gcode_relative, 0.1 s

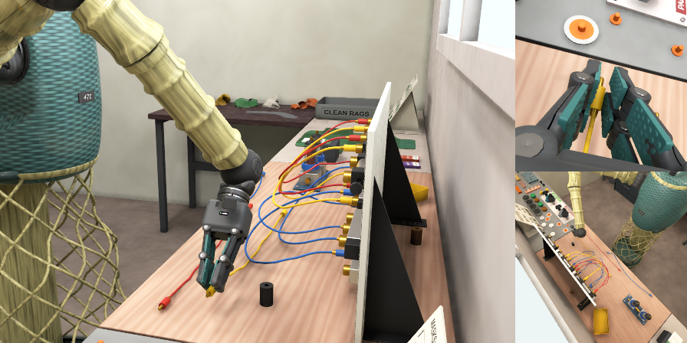R 709 -330 81, 4 -70 -71, -100 -5 0, 13. Camera 1090 -1113 527, -34 90 -27, 94 35 0

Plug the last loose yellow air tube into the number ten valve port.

G91 G1 X-3.3 Y-8.1 Z21.9 A0.1 B-0.1 C3.6 S0.1
